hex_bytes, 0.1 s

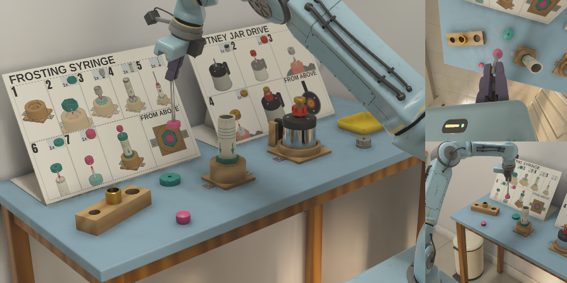R -94 371 1429, -31 94 15, 43 0 90, 6. Base. Camera 644, -1 34 94, 100 3 0

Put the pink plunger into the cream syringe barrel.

77E8F47828108027CFFFF800800800
